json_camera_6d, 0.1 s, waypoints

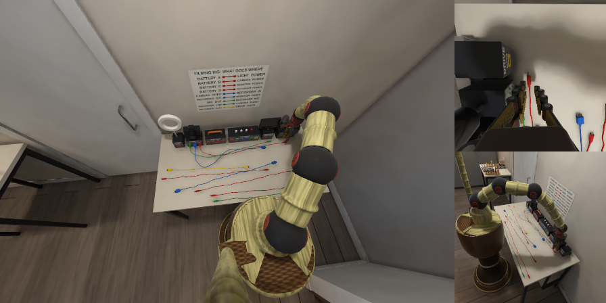R 455 -100 1175, 2 48 88, 16 87 -47, 19. Base. Head -6 61. Camera 1052, 0 -48 -88
{"arm": {"position": [0.455, -0.100, 1.175], "rotation": [0.987, -0.148, 0.061, 0.159, 0.866, -0.474], "gripper": 0.019}, "base": [0.000, 0.000, 0.000], "head": [-0.109, 1.065]}

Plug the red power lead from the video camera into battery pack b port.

{"arm": {"position": [0.456, -0.100, 1.187], "rotation": [0.987, -0.150, 0.053, 0.157, 0.867, -0.473], "gripper": 0.019}, "base": [0.000, 0.000, 0.000], "head": [-0.120, 1.065]}
